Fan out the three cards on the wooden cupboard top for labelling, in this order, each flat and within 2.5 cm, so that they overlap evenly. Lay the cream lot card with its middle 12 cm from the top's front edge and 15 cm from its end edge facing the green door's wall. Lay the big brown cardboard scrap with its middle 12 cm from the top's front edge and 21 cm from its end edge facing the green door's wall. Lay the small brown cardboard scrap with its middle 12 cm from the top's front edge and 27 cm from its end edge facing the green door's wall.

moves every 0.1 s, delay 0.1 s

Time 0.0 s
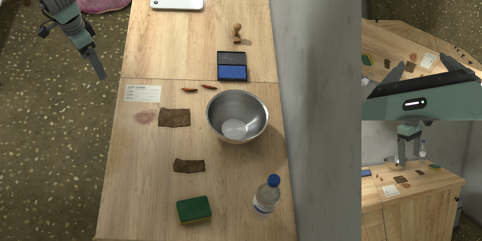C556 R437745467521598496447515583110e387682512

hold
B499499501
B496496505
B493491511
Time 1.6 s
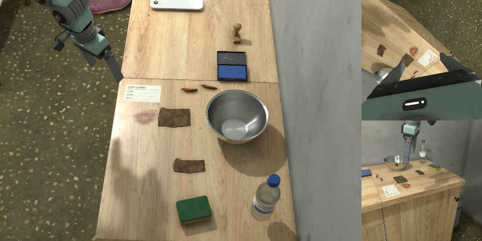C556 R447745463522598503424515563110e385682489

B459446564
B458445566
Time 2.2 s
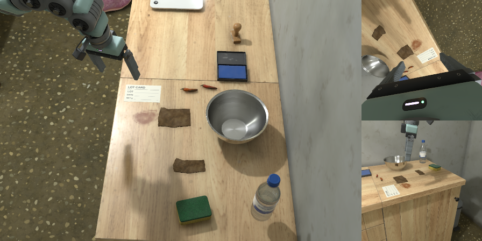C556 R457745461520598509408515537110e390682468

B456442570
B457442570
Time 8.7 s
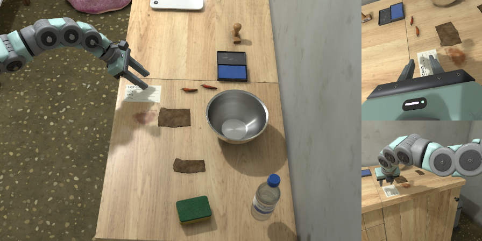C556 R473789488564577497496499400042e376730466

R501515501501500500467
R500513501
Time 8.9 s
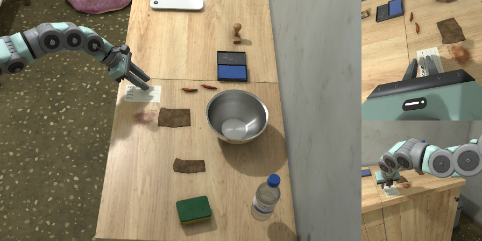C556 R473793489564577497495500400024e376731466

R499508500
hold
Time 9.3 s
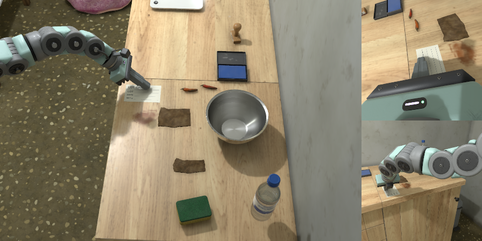C556 R473796489564576497496500400000e377732466

R490503490500501500500
R486503484
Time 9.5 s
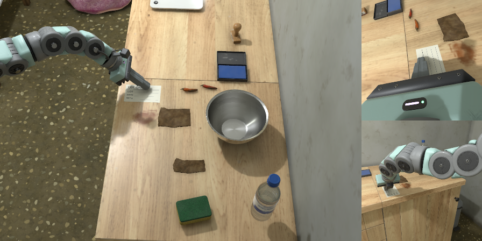C556 R473796488564576498496500400000e376732465

R484503481
R485503477499502501500
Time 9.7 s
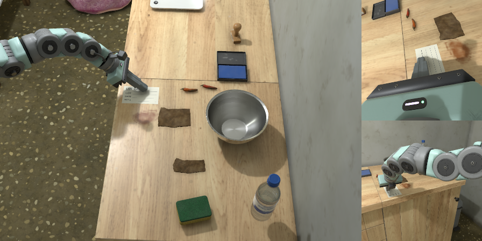C556 R470796486565576497495501400000e373733463

R489503476
R493503475499502500500
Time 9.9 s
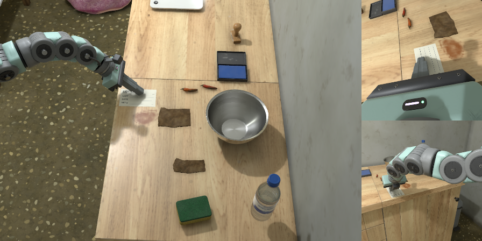C556 R467796481564577497494500400000e369734460

R495503474500502500500
R496503473500502500500e493502488
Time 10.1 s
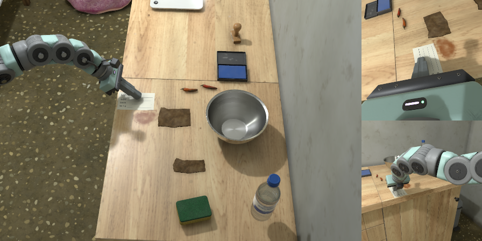C556 R466796477564577496493500400000e368735457

R498503473499502500500
R498503474499502501500
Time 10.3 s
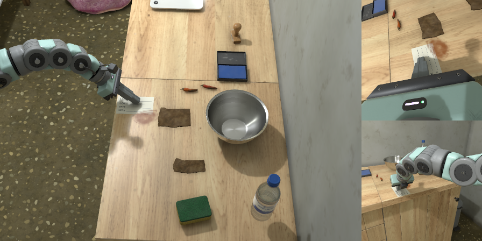C556 R465796471565576496492501400000e366735454

R497503474499502501500
R497503474
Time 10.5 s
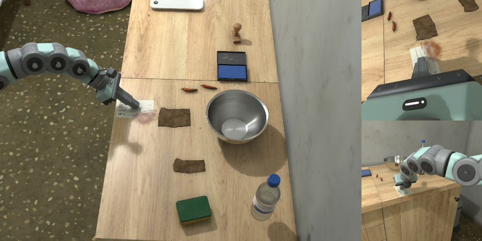C556 R464796466564576495491501400000e365735452

R497503474499502501500
R497503473
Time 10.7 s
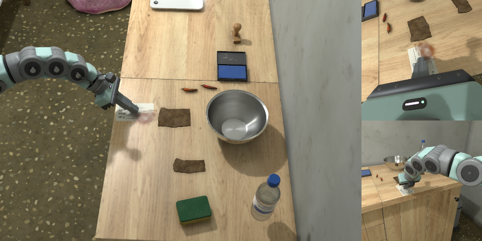C556 R464796461564576494490500400000e364736448

R498503474500502501500
R498503473499503501500
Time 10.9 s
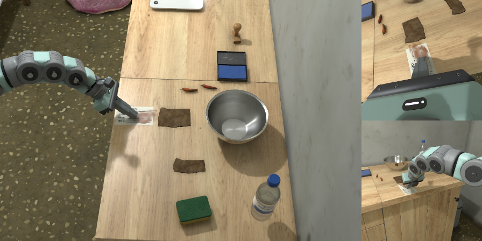C556 R463796456564576493489501401000e363736445

R498502473
R497502474500502500500
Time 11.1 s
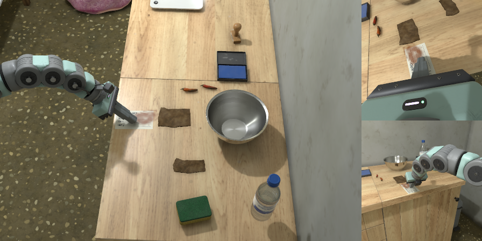C556 R463796451563577492487500401000e363736442

R499502474500502500500
R499502476
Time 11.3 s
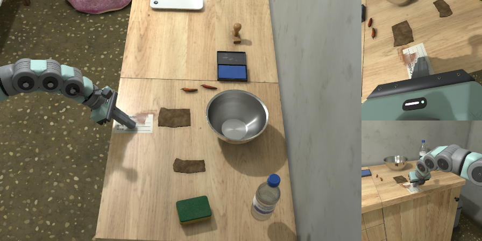C556 R462796445564577491486500401000e362736438

R500502477499501500500
R501502478499502500500
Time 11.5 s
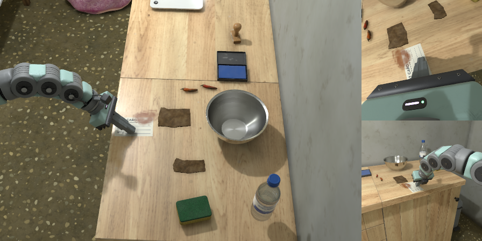C556 R462796441564576491485501401000e361736435

R501502479
R501502481500501501500
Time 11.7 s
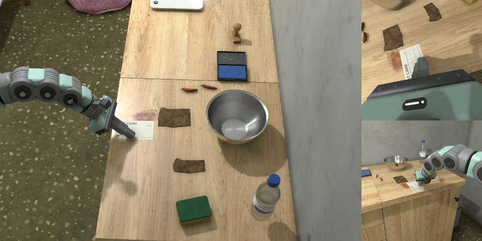C556 R463796436564576490484500401000e361736432

R501502485500501501500
R501502491
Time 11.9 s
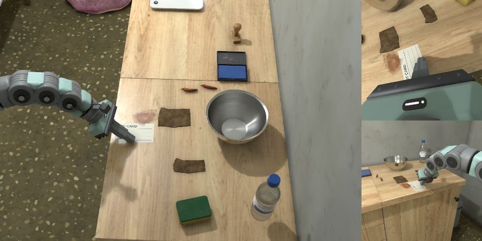C556 R463796432564576490484500401000e362736429

hold
hold
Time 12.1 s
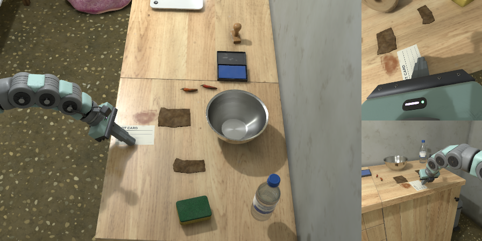C556 R463796430563577489483501401000e362736428

hold
R500496504
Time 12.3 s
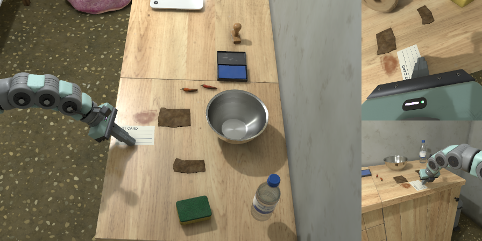C556 R463796430564576489483500401000e362736428

R502491510500499500500
R506491520500496500500
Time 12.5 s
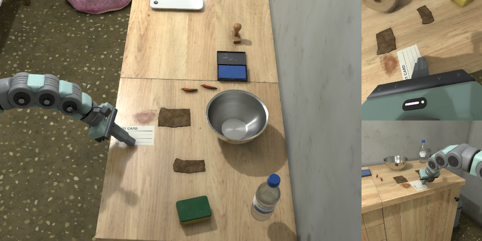C556 R463796430563577489483500401000e362736428

R508496527500495500500
R508500527500495500500
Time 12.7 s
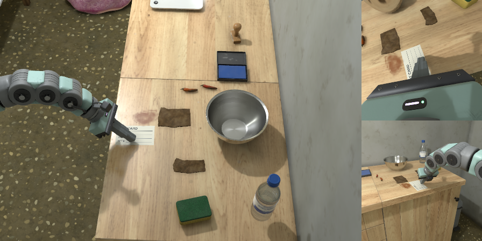C556 R464794434563577491485500401000e363735430

R505503522500496500500
R503506512
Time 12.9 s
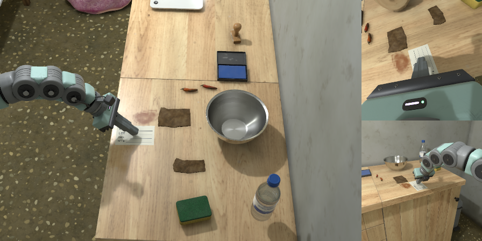C556 R466794440564577493489500401000e365735432

R501509504500499500500
R501507495500500500500
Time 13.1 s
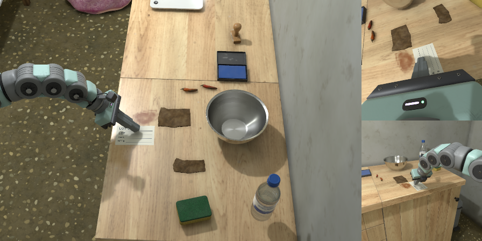C556 R466795443564577494491500400000e366736434

R501502488
R501502481500501500500
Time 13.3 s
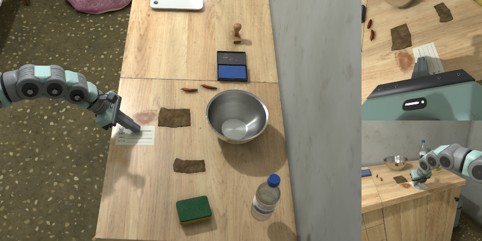C556 R467796443564576494491500400000e366736433

R501502478500502500500
R501502479
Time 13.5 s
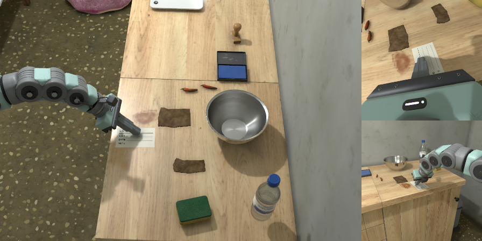C556 R467796439564576494490500400000e366736431

R501502479500502500500
R501502479
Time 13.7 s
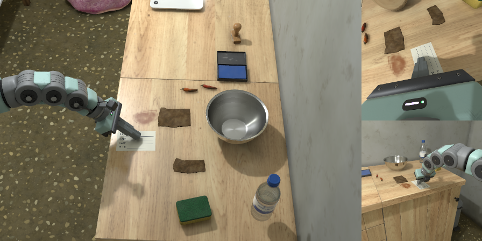C556 R467796435564576493489500401000e366736428

R501502479499502500500
R501502479499502501500
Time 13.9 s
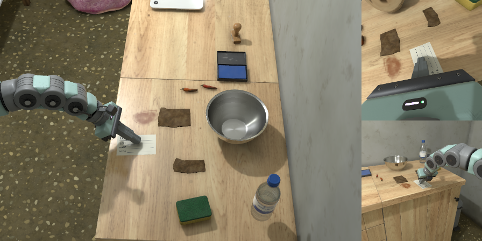C556 R468796431564576493488501401000e366736426

R501502479500502501500
R502502478
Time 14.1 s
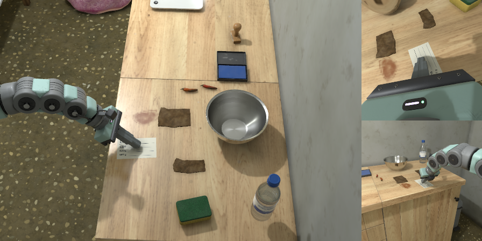C556 R468796427564576492487500401000e366735424

R501502480500502500500
R501502479
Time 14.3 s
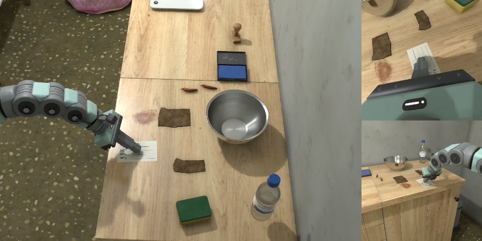C556 R468796423564577491486500401000e366735421

R501502479499502500500
R502502479499502501500
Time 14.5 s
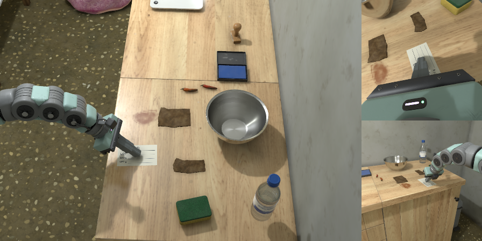C556 R468796419564576491485501401000e366735418

R502502481500502501500
R501502481
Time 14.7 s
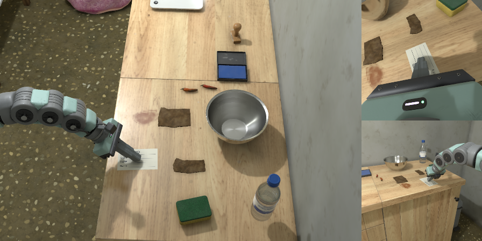C556 R469796415564576490483500401000e367734416

R501502485500501500500
R501502492
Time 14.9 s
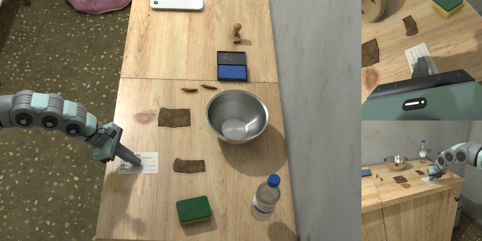C556 R469796411563577489482500402000e367734413

hold
hold
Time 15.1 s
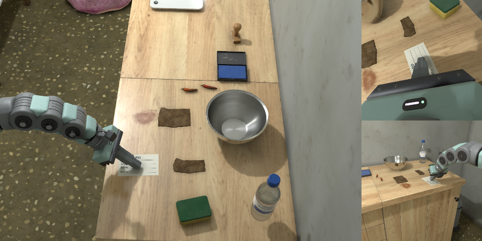C556 R469796409563577489482501402000e367733412

hold
R501502493499501500500
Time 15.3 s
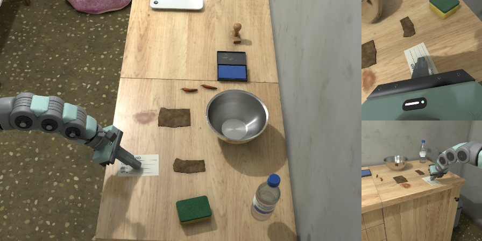C556 R469796409563577489482501402000e367733412

R501502487499502500500
R501502483500503500500
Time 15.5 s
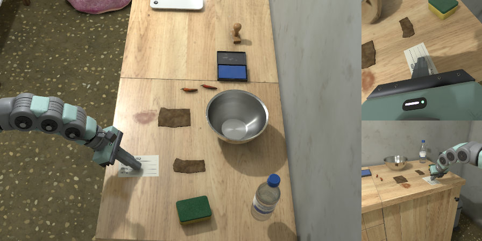C556 R469796407564576488481500402000e367733412

R501502482500503501500
R500502482
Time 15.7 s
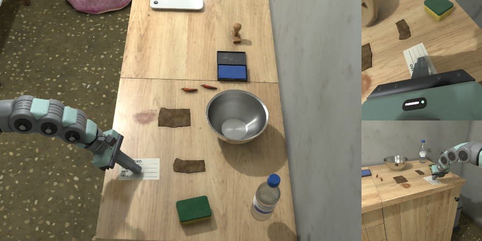C556 R469796404563576487479501402000e367733411

R501502482499502501500
R500502482500503500500
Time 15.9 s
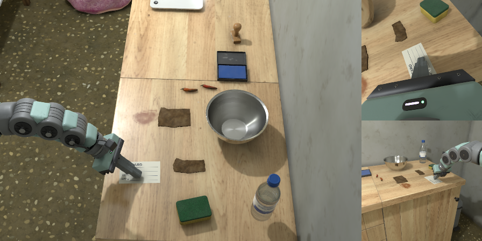C556 R470796400563577486478500402000e368733409

R500502482500503500500
R499502482500503500500
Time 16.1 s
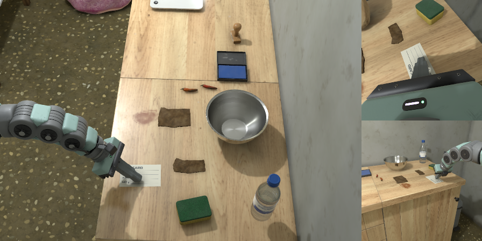C556 R470796396563576485476501403000e368732407

R500502482499503501500
R501502482499503501500
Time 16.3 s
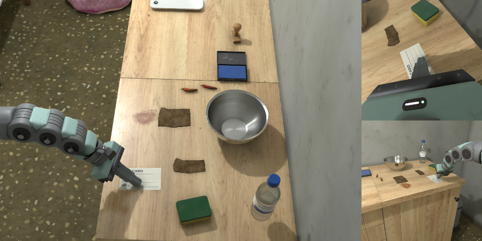C556 R470796393562576484474501403000e368732406

R501502483500502500500
R501502483500502500500
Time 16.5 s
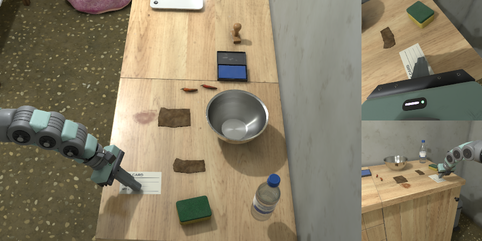C556 R470796389562576482472500404000e369732404

R501502482500503501500
R500502484
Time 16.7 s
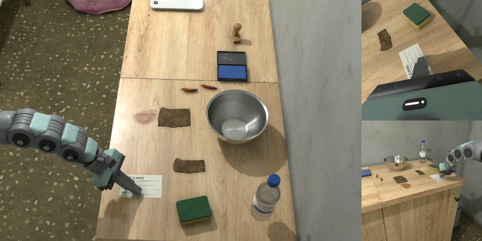C556 R470796386562577482471500404000e370731403

R501502487499502500500
R500501492
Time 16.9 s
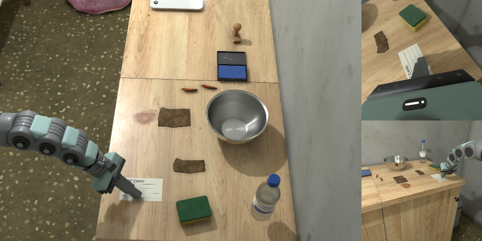C556 R470796383561577481470500405000e370730401

R501501497
hold
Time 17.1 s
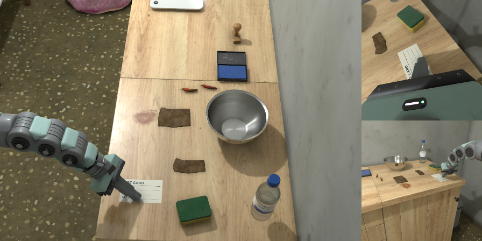C556 R470796382561577480469500405000e370730401

hold
R501493500500500500540
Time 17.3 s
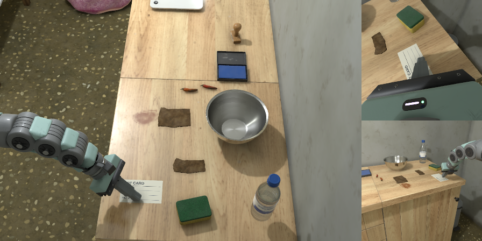C556 R470796382561577480469500405000e370730401

R502483503500500500540
R507478516500498499540e503497507
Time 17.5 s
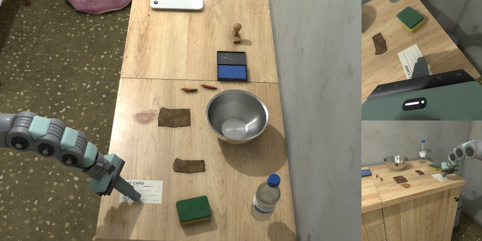C556 R470794381561577480469500405000e370730400

R511480531500497499540
R515487542500496499540
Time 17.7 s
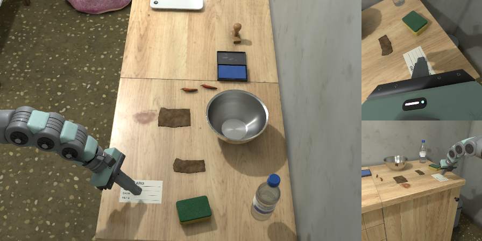C556 R471789386562576481470500405000e370729401

R517496547500495500540
R518499550500495500540
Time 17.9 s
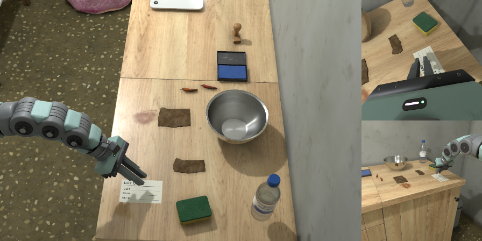C556 R475788395562576482473500404017e372729406

R518499551500495499540
R517499551500495499540
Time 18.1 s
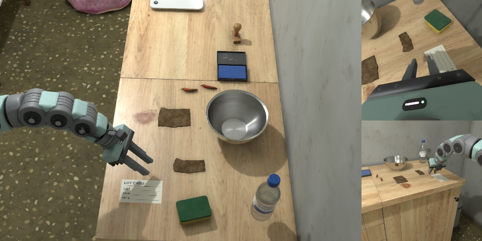C556 R479787406563576485476500403035e376730411

R516500550500495499540
R516500550500495500540
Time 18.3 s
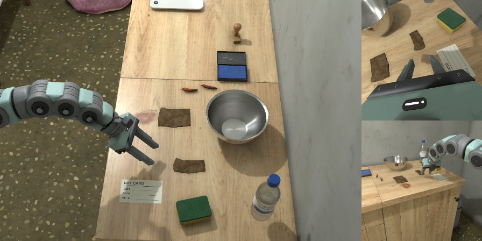C556 R482787416564575487480500402053e379731418

R515501550500495500540
R516499549500495499534
